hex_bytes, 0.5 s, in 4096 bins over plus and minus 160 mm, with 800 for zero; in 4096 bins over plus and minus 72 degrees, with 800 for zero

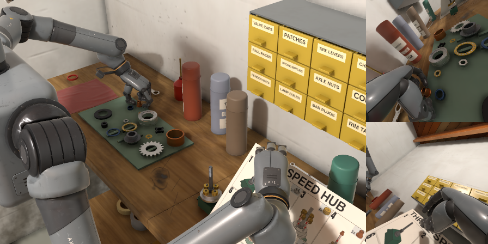R 150 649 815, 16 56 81, 8 -83 55, 12, tips 17 32 124, 25 61 124, 6 61 124, -14 61 121. L -200 873 1467, 1 100 1, -93 1 36, 16, tips 18 -23 107, 26 -69 109, 6 -44 75, -13 -40 66. Base. Camera 1780, -3 54 84, 100 5 0

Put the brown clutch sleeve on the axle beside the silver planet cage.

800800800800800800DEA8008008008008008008008008008008008008048027FB800800800E4B7F77D17F37ED8477FE800800800800800800800800800
